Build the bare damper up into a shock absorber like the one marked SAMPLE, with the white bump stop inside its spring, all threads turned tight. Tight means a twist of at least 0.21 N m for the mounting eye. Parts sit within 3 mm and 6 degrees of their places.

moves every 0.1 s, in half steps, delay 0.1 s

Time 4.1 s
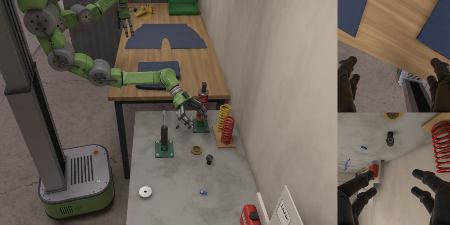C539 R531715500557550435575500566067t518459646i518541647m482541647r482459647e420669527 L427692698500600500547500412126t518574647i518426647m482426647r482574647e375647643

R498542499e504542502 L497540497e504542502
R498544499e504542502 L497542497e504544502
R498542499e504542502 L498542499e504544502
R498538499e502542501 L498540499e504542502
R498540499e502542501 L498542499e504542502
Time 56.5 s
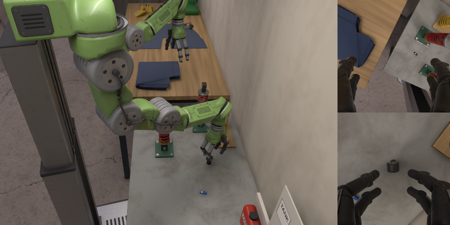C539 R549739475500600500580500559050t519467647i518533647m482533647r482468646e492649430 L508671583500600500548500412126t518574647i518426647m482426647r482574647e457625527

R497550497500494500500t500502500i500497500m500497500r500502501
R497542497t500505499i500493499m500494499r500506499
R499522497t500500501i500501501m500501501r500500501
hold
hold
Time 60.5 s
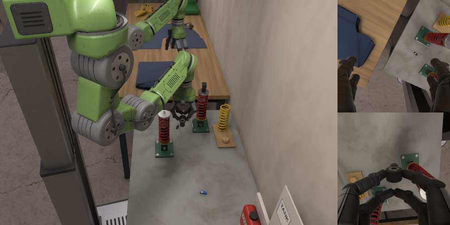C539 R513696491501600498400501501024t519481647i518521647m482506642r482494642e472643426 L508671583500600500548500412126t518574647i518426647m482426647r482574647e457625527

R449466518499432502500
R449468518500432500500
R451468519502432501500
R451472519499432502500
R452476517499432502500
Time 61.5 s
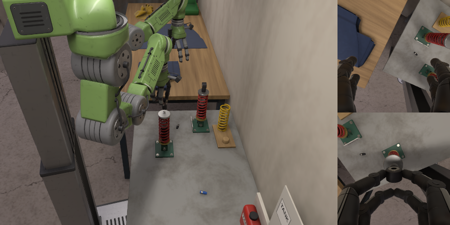C539 R489685501501600500467500405024t519481647i518521647m482506642r482494642e466642430 L508671583500600500548500412126t518574647i518426647m482426647r482574647e457625527

R496506498
R499500497500498500500
hold
hold
R497504497
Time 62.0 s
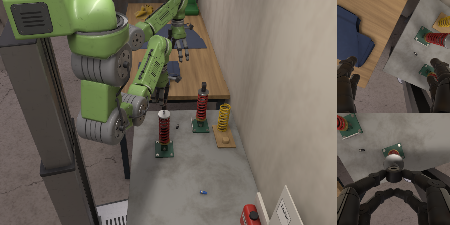C539 R489686501500600500474500403024t519481647i518521647m482506642r482494642e466643430 L508671583500600500548500412126t518574647i518426647m482426647r482574647e457625527

R498510499
R498512499
R499510497
R499510497
R499510497
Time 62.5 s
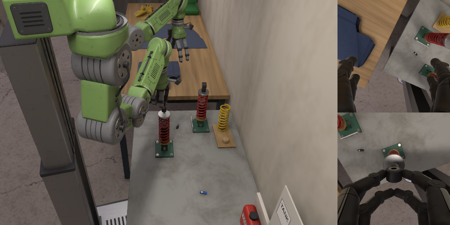C539 R489689501500600500474500403024t519481647i518521647m482506642r482494642e466644430 L508671583500600500548500412126t518574647i518426647m482426647r482574647e457625527

R499510497
R499508497
R497504497
Ri501480493
Ri501479492m500495498r500505498
hold
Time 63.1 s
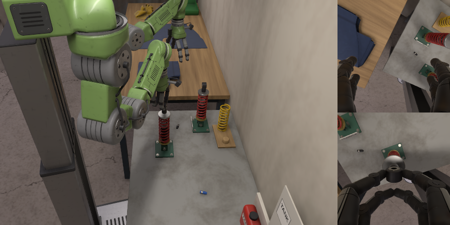C539 R489691501500600500474500403024t519481646i518521647m482506642r482494642e466646429 L508671583500600500548500412126t518574647i518426647m482426647r482574647e457625527

R496504498502502501500
R498504499502512501500
R497502501500526500500
R500504504500544500500
R501504507499562502500
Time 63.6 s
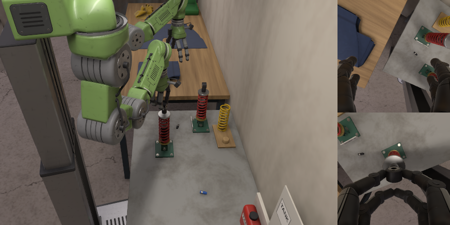C539 R489691501501600500461500408024t519481646i518521647m482506642r482494642e466645430 L508671583500600500548500412126t518574647i518426647m482426647r482574647e457625527

R505502509499584502500
R508504507502600501500
R510504506502608501500
R511502505500610500500
R513502501500608500500t499514495i501478492m500494497r500506497
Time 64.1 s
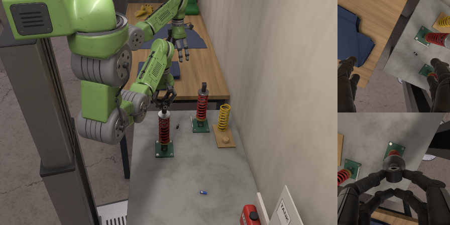C539 R492691504500600500405500469024t519481646i518521646m482506642r482494642e467641432 L508671583500600500548500412126t518574647i518426647m482426647r482574647e457625527

R512504498502608501500i501478491
R511504494502608501500t499515495i501477491m500493497
R512504492502608501500i501478492
R511504489500608500500t500516494i501478491m500493496r500507496
R507504488500610500500i501478492r500507497
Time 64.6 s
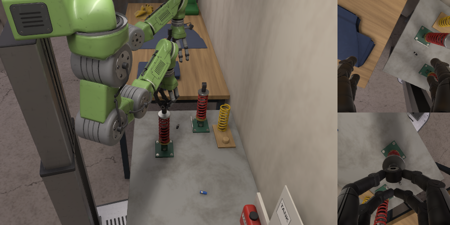C539 R496691503500600500422500563024t518480647i518520646m482506642r482494642e468636432 L508671583500600500548500412126t518574647i518426647m482426647r482574647e457625527

R506504485500610500500
R502504484502608501500
R500504483500608500500
R496504483500610500500
R492504484501610498500
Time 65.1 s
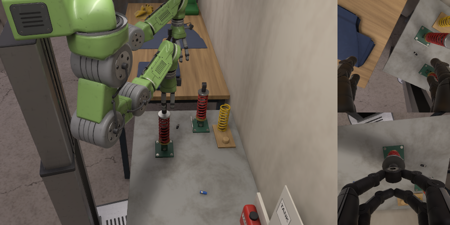C539 R498691499500600499512501599024t518480647i518520646m482506642r482494642e468631429 L508671583500600500548500412126t518574647i518426647m482426647r482574647e457625527

R490504483501608498500
R488504487500608500500
R486504488500608500500
R482504491500608500500
R481504494500610500500
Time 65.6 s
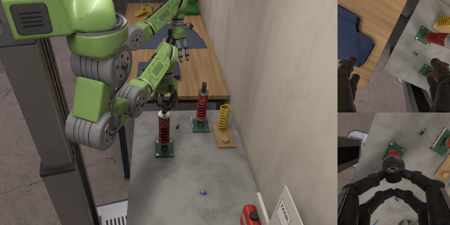C539 R495691496500600500590500543024t518480647i518520646m482506642r482494642e466630425 L508671583500600500548500412126t518574647i518426647m482426647r482574647e457625527

R482504497500610500500
R481504499500608500500
R481504503500608500500
R483504506499604502500
R487504505499586502500
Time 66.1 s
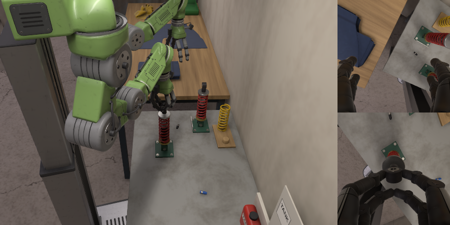C539 R491691496500600501585500447024t518481647i518520647m482506642r482494642e465631423 L508671583500600500548500412126t518574647i518426647m482426647r482574647e457625527

R490504504500564500500
R493504501500536500500
Rt501514495i499478492m500494498r500506498
hold
hold
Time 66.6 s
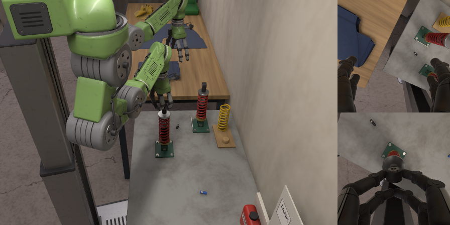C539 R490691497501600501558500418024t518481647i518521647m482506642r482494642e465630424 L508671583500600500548500412126t518574647i518426647m482426647r482574647e457625527

R496504498499498502500t500507498i500489497m500497499r500503499e501510503
R497504497499494502500t499500500i500499500m500500499r500500499
R499504497499486502500t499499500i500501500m500501500r500499500
R500504496500474500500t500498500i500501500m500501500r500498500
R503502493500450500500t500498500i500501500m500502500r500498500
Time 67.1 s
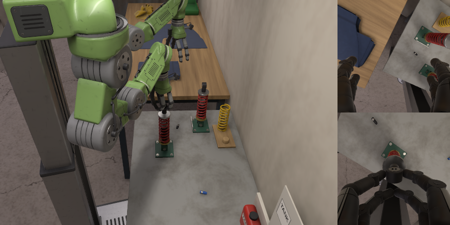C539 R490692497500600500564500423028t518479647i518523647m482507643r482493642e465632424 L508671583500600500548500412126t518574647i518426647m482426647r482574647e457625527

R506498490500426500500t500497500i500501500m500503500r500497500
R511498489500410500500t500492500i500507499m500514502r500486502
R512498492500400500500t500494500i500507499m500516503r500484503
R515498495500396500500m500515503r500485503
R514498497500396500500i500501500m500510502r500490502
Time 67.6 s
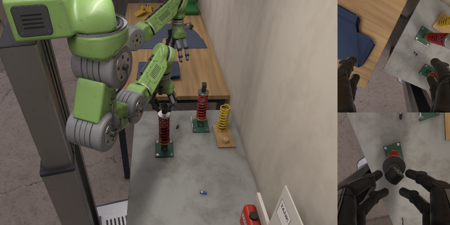C539 R493692495500600500599500490042t518472647i518530647m482520645r482480645e465634423 L508671583500600500548500412126t518574647i518426647m482426647r482574647e457625527

R513500501500396500500i500498500
R513500505500396500500i500497500m500503501r500497501
R510500506500396500500
R505498509500396500500
R502498512500396500500
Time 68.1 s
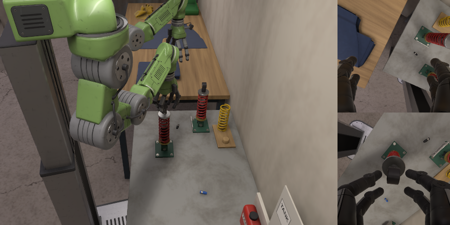C539 R496692497500600500564501577041t518472647i518529647m482527647r482472647e467638426 L508671583500600500548500412126t518574647i518426647m482426647r482574647e457625527

R499500513500396500500
R496500509502396501500
R493498508502394501500
R490498504500394500500
R488498502500396500500
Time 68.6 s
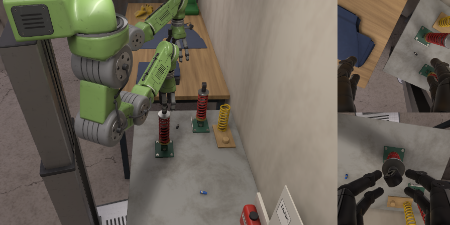C539 R496692501500600500471500596041t518472647i518528647m482528647r482472647e468641429 L508671583500600500548500412126t518574647i518426647m482426647r482574647e457625527

R489498500501396498500
R490498498500396500500
R492500494500396500500
R494500493500396500500
R496498494500396500500
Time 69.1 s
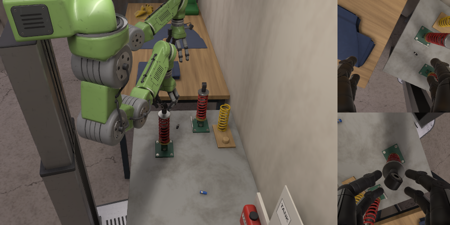C539 R493692501500600500404500528041t518472647i518528647m482528647r482472647e467645430 L508671583500600500548500412126t518574647i518426647m482426647r482574647e457625527

R498498495500396500500
R498500495500396500500
R500498496500396500500
R500498496500396500500
R499500497500400500500
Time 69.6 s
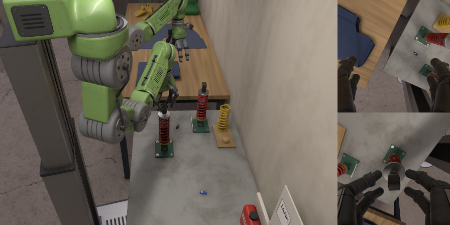C539 R493691500500600500423500436041t518472647i518528647m482528647r482472647e467649430 L508671583500600500548500412126t518574647i518426647m482426647r482574647e457625527

R499498497500418500500
R497498497500440500500e501498498
R499498497500466500500
hold
hold
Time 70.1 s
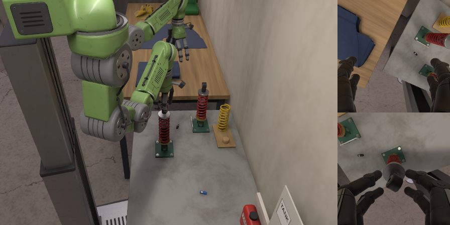C539 R493691500500600500471500404041t518472647i518528647m482528647r482472647e467650430 L508671583500600500548500412126t518574647i518426647m482426647r482574647e457625527

hold
Rt500503500i500497500m500497500r500503500
R497500497500502500500t500506500i500495500m500495500r500505500
R497500497500504500500i500495500m500495500r500505500
R499498497500504500500t500506500i500495500m500495500r500505500
R499498497502506501500t500506500i500495500m500495500r500505500
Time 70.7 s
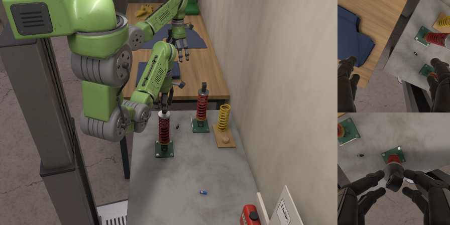C539 R493691500500600500469500405031t518477647i518524647m482523647r482477647e467650430 L508671583500600500548500412126t518574647i518426647m482426647r482574647e457625527

R499500497502510501500t500506500i500495500m500495500r500505500
R499500497500514500500t500506500i500495500m500495500r500505500
R499498497500516500500t500506500i500495500m500495500r500505500
R497498497500524500500t500506500i500495500m500495500r500505500
R499500497500536500500i500495500m500495500r500505500
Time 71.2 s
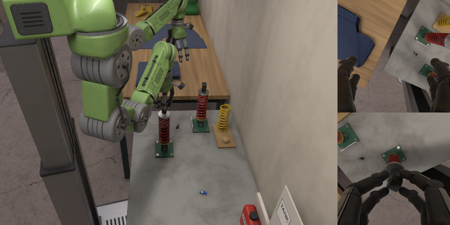C539 R493691500500600500457500410015t518486647i518517647m482516647r482483647e468650430 L508671583500600500548500412126t518574647i518426647m482426647r482574647e457625527

R499500497501554498500i500495500m500495500r500505500
R499498497501574498500i500495500m500496500r500505500
R496498498500588500500t500505498i500494498m500495498r500505498
R498498499500596500500t500511495i500486494m500487494r500513494
R498498499500600500500t500515492i500481490m500482490r500518490
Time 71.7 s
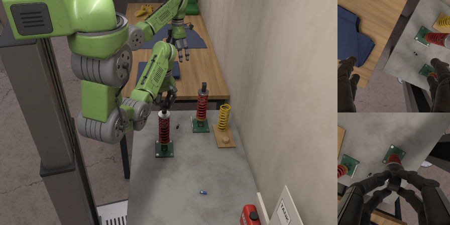C539 R493691500500600500412500453008t518489647i518513647m482511646r482489646e467647429 L508671583500600500548500412126t518574647i518426647m482426647r482574647e457625527

R498498499500602500500t500512494i500485492m500486493r500513493
R498498499500602500500i500487494m500489495r500511495
R498496499500602500500t500512495i500485493m500488495r500512495e501488498
R498496499500602500500t500513494i500483492m500486494r500514494
R498496499500600500500m500486493
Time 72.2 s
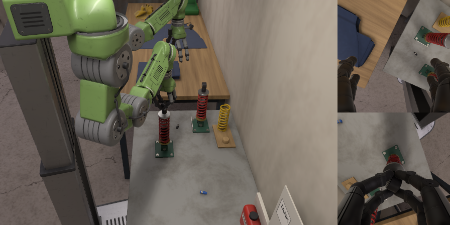C539 R493692500500600499411500546000t519493645i518509645m482507644r482492644e467643429 L508671583500600500548500412126t518574647i518426647m482426647r482574647e457625527

R498496499501600498500t499511494i500485493m500488494r500514494
R496498498503602499500t499509496i500488495m500492496r500511495
R496498498502602501500t499507496i500490496m500494497r500509496
R498498499500602500500t499507497i500492497m500495498r500508497
R498498499500602500500t499506497i500493497m500496498r500507497
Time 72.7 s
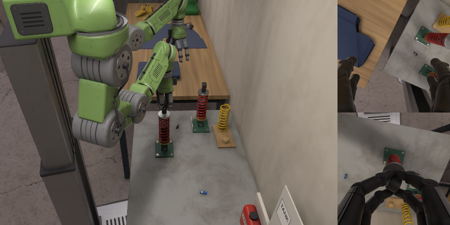C539 R493692500500600500486500599000t519493645i518509645m482506644r482492645e467638428 L508671583500600500548500412126t518574647i518426647m482426647r482574647e457625527

R496498498500602500500i500493498m500497499r500506498e501490498
R498498499500600500500t499506498i501494498e500498500
R498498499500600500500r501505498
R498498499502602501500t500505498i501495498e500502500 Le502498501
R498498499503602499500t500504498i501496499m501498499r501503499
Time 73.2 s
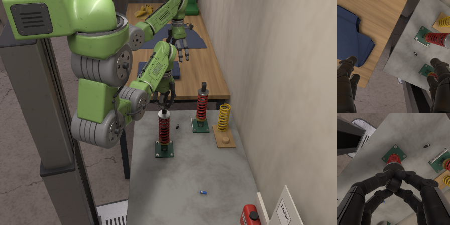C539 R493692500500600499572501569001t518493646i518509645m482507645r482492645e467635428 L508671583500600500548500412126t518574647i518426647m482426647r482574647e457625527

R498498499501602498500t500503498i501498499m501500500r501501500
R498498499500600500500t500502499i501499500m501502501r501500501
R498498499500600500500i501500500m501502501r501499501
R498498499500602500500i501499499m501501500r501500500
R498500499500602500500i501499499m500499499
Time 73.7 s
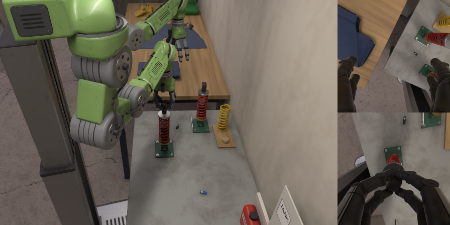C539 R493691500500600500598500481002t519493646i518511646m482509646r482491646e466632427 L508671583500600500548500412126t518574647i518426647m482426647r482574647e457625527

R499500497500598500500t499501500i501499500r501500500
R499498497501582498500i501498500r501500500
R499498497501562498500t500502499i501496499m500496498r501502499
R499500497500534500500t500502499i501496499m500497499r501502499
Rt500501499i501498499m500498499r501500500
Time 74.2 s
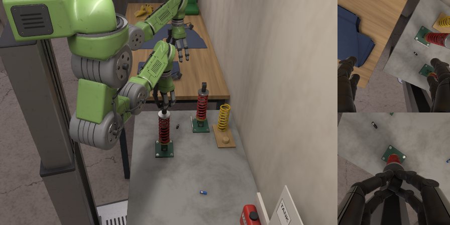C539 R493691500500600500559500419002t518493646i518511646m482509645r482491646e466629427 L508671583500600500548500412126t518574647i518426647m482426647r482574647e457625527

Ri501499499r501499500
Ri501499499r501499500
Ri501499500r501500500
Rt500501500i500499500m500499500e500512500 Le502498501
R498502499500496500500t500499500i500500501m500501500
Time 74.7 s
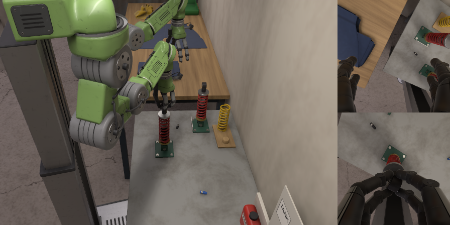C539 R493691500500600500558500418003t518493646i518511646m482509645r482490646e466629427 L508671583500600500548500412126t518574647i518426647m482426647r482574647e457625527

R498502499500486500500t500498500i500501500m500502500r500499500
R499502497500472500500t500497500i500502500m500503500r500498500
R499502497500448500500t500497500i500503499m500503500r500497500
R499500497500426500500t500493500i500506499m500506500r500493500
R499498497502410501500t500489501i500512500m500510501r500488501
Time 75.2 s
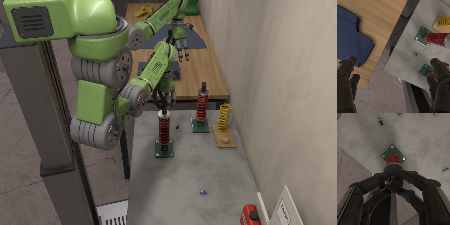C539 R493692500500600499579500439009t518489646i518514646m482512645r482487646e466632428 L508671583500600500548500412126t518574647i518426647m482426647r482574647e457624527

R499498497502398501500r500487501
R499498497500394500500i500505501r500493501
R497500497500394500500t500497500i500500501r500499500
R497500497500394500500
R498498499500394500500r500502500
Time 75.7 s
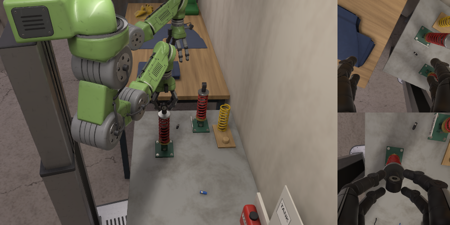C539 R493692500500600500595500530029t518479647i518523647m482521646r482476647e467635428 L508671583500600500548500412126t518574647i518426647m482426647r482574647e457624527

R498498499500392500500i500499500
R499500497500392500500
R499500497500394500500
R499498497500394500500
R497498497500394500500
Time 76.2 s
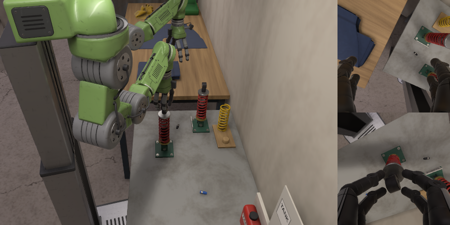C539 R493692500500600500525500597029t518478647i518522647m482522646r482478647e467639428 L508671583500600500548500412126t518574647i518426647m482426647r482574647e457624527

R497500497500394500500
R499500497500394500500
R499498497500392500500
R499498497500394500500
R499498497500394500500
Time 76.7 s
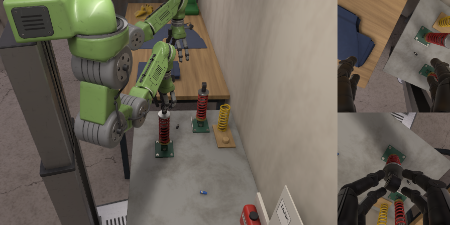C539 R493692500500600500432500573029t518478647i518522647m482522646r482478647e467643428 L508671583500600500548500412126t518574647i518426647m482426647r482574647e457624527

R499500497500394500500
R499500497500394500500
R499498497500394500500
R499498497500394500500
R499498497500392500500
